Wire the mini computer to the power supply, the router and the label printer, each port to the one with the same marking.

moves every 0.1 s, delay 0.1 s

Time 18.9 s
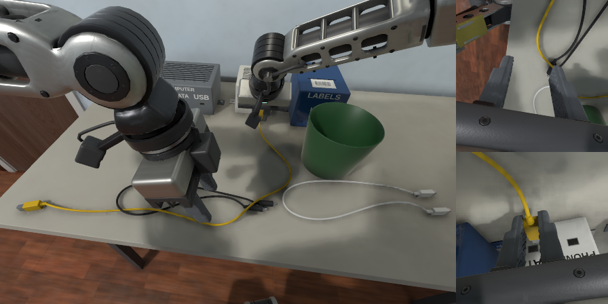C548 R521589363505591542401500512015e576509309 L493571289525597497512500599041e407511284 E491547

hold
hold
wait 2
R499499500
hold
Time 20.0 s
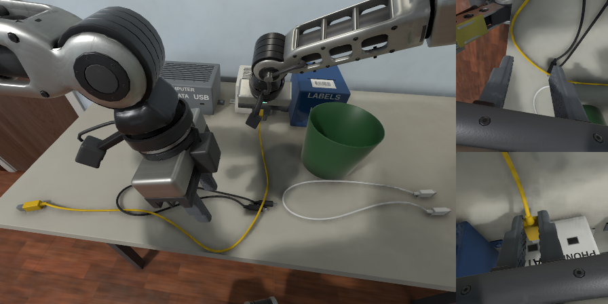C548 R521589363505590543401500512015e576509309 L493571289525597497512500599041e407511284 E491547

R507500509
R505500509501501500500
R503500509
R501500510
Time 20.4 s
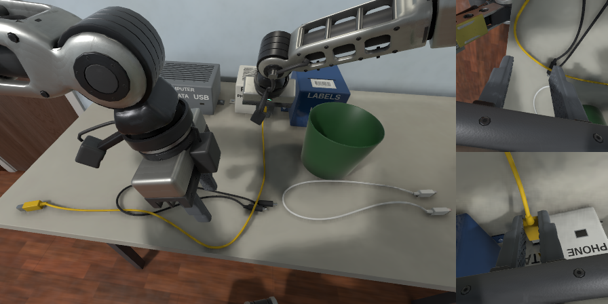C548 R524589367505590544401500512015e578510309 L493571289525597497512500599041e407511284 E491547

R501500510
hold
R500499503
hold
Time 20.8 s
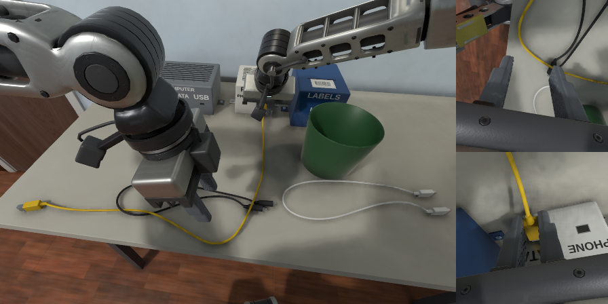C548 R524589369505590543401500512015e577511310 L493571289525597497512500599041e407511284 E491547

hold
R500500506
R501500510502500500500
R501500512503499500500
R502501513503499500500
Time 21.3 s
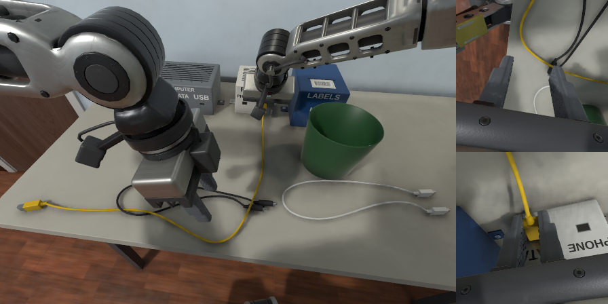C548 R524589371505590544401500512015e576511310 L493571289525597497512500599041e407511284 E491547

R501500511
R501500510
R500500505501500500500
R500500500500500500500
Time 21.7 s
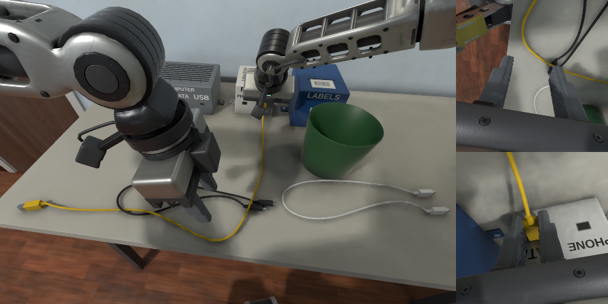C548 R524589371505590544401500512015e576512310 L493571289525597497512500599041e407511285 E491547

R500500499
hold
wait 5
R500500498
R500500497
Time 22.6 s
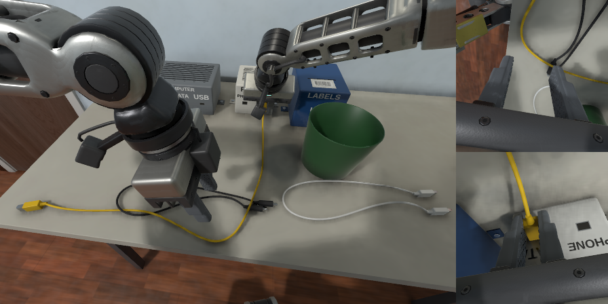C548 R524589371505590544401500512015e576511310 L493571289525597497512500599041e407511284 E491547

hold
hold
L500503504500500501497
L501508509500499503500
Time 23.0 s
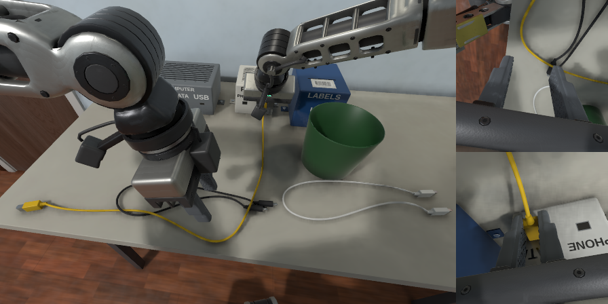C548 R524589371505590544401500512015e577511310 L493571289525597497512500599041e407511284 E491547

L502514517501499504500
L503520524501499505497
L504524528501498506500
L504526528501498506497
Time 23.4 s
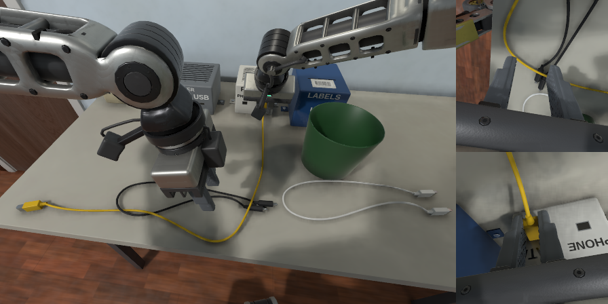C548 R524589371505590544401500512015e577511310 L493577296520598497511500599035e412513287 E491547

L504530523501499504500
L505532517
L505527509e509511505
L503520502e506507503
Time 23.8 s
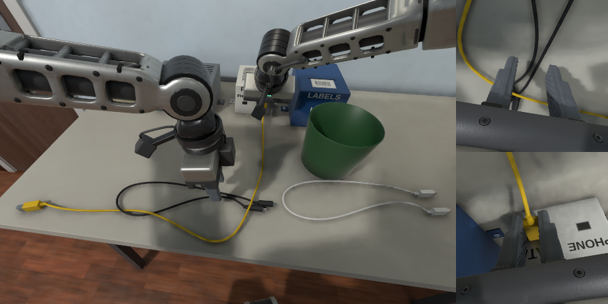C548 R524589371505590544401500512015e577511310 L495590306514599498509501600032e419520292 E491547

L501511500
L500504500500500500497
L500501500
hold
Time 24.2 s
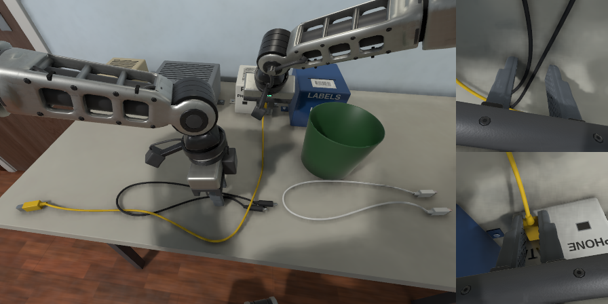C548 R524589371505590544401500512015e577511310 L496596307514599498509500600029e420522293 E491547

L500500499500500500497
hold
L500499500500500500497
hold
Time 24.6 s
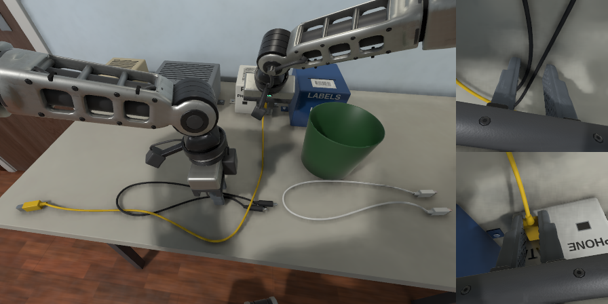C548 R524589371505590544401500512015e577511310 L496596307514599498509500600026e421522293 E491547

L500499500500500500497
hold
L500500500501499500497
hold
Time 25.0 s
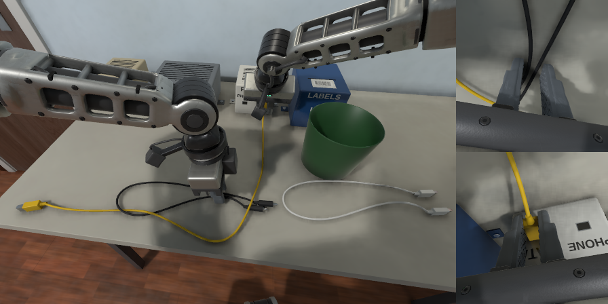C548 R524589371505590544401500512015e577511310 L496596307514599498509501600020e421522293 E491547

L500500499500500500497
hold
L500500500500500500497
hold
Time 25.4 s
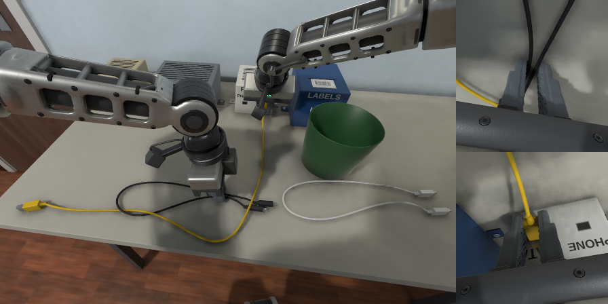C548 R524589371505590544401500512015e577511310 L496596307514599499508500600014e420522293 E491547

L500500500500500500497
hold
L500500499500500500497
hold
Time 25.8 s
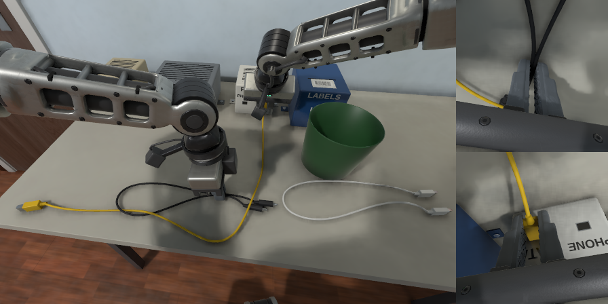C548 R524589371505590544401500512015e577511310 L496596307514599499508500600008e420522293 E491547

hold
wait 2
L500500499500500500507
hold
hold
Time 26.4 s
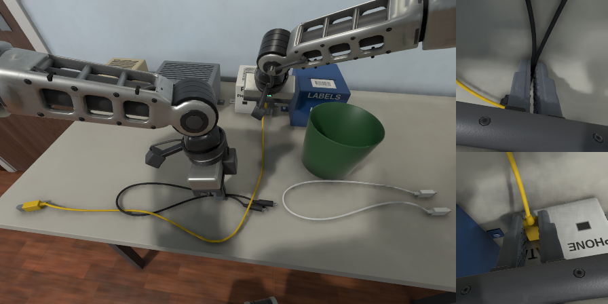C548 R524589371505590544401500512015e577511310 L496596307514599499508500600007e420522293 E491547

hold
hold
L493499500
L485499503500499500500
L475499507500497500500
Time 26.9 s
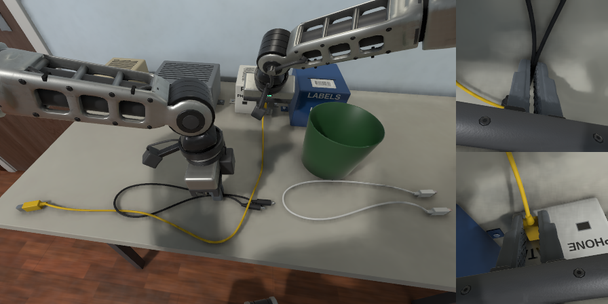C548 R524589371505590544401500512015e577511310 L494596307514599499508500600007e419522292 E491547

L468498512500496500500
L468498519500496500500
L473499525500496501500
L480499530500496501500
